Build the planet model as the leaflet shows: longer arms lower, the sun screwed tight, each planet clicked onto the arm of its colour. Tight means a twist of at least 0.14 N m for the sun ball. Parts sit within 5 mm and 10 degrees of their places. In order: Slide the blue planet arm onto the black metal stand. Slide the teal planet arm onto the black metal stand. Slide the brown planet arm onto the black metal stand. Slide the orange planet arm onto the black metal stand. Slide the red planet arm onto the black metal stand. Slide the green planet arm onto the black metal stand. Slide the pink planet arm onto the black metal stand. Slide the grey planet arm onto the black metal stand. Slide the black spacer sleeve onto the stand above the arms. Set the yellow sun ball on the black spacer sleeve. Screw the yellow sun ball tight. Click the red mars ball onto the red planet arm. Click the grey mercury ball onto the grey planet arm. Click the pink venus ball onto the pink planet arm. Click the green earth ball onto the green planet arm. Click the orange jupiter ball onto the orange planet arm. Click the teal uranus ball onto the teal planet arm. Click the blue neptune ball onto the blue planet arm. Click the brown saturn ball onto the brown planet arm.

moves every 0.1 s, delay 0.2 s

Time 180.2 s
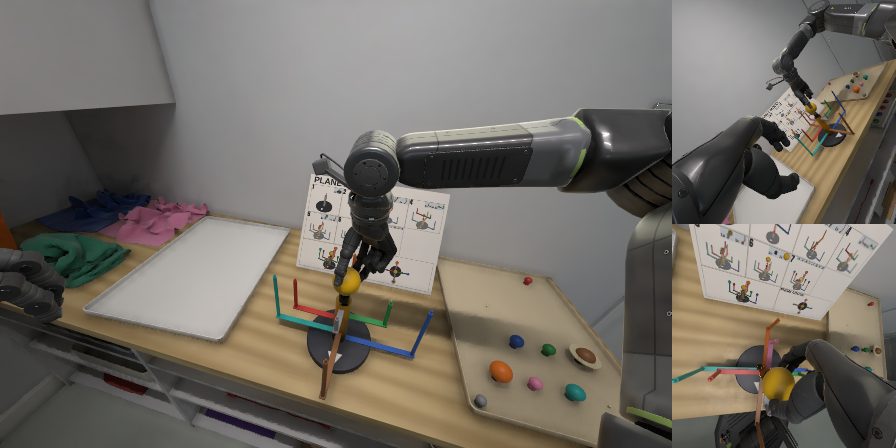C533 R512579326468588466561547564046t514516624i524578626m506577625r490543556l478542551e586511300 L433551278531591529434542438042t515482624i524425625m506425625r490460566l478461559e369571205 E477523

hold
R499499500500499500500t504516497i499492499m500492498
R498499500500496500500t502507499i500497499m500497499
R498499500500487500500t500499500i500501500m500501500
R497499501500475500500i500501500m500501500
R495499502500458500500t500498500i500501500m500501500
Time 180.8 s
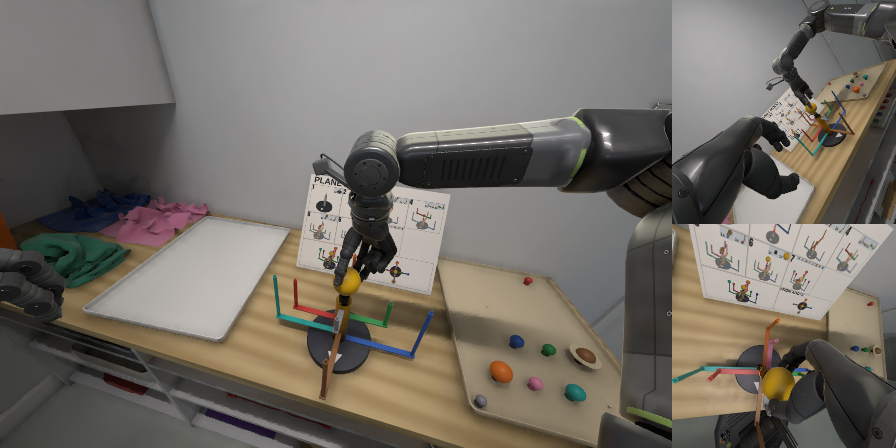C533 R512579326468588466560547564046t515516624i523578625m506577625r490543556l478542551e586511300 L433551278531591529434542438042t515482624i524425625m506425625r490460566l478461559e369571205 E477523

R494499501500445500500t500498500i500502500m500502500
R494499500500439500500t500496500i500503500m500503500e504517511
R495499498500439501500i500502500e503518511
R496499498500439501500r500499501l500499501e501517511
R496499496501438500500r500500503l501497503e498514510
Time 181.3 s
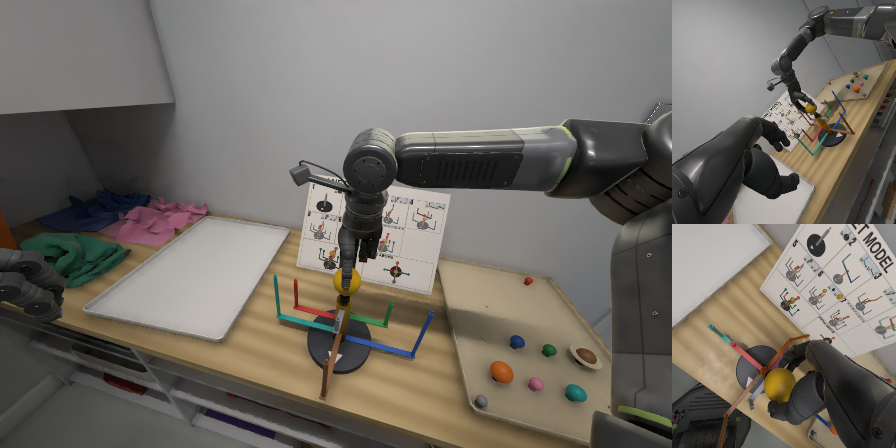C533 R511579326499588453502547588053t514513624i524582625m506581626r490543556l478542551e586516303 L433551278531591529434542438042t515482624i524425625m506425625r490460566l478461559e369571205 E477523

R497499495501438500500t501500500r500499504l501498505e496513510
R497500494500439500500m500499500r500498507l500499503e494513510
R499500494500439500500l500501504e495513509
R500500493500438500500r500500503l500500503e493512509
R501499494500437500500r500500502e494511508
